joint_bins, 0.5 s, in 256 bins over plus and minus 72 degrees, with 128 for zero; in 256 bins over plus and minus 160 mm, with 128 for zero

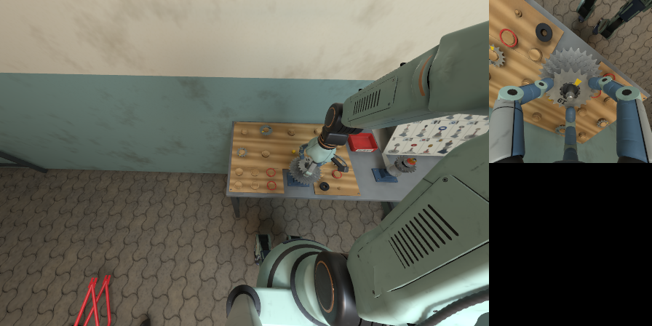R joints 5 9 131 1 32 -101, 334 -29 944, 0 0 -100, -9 100 0, 62, tips 0 -38 147, 34 20 147, -33 19 147. Torso joints 277. Base. Camera 36 213 1507, 46 2 -89, 4 -100 0

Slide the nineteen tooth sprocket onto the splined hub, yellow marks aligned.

128 129 128 128 128 128 84 128 128 128 128 128 128 128 128 128 128 128 128 128
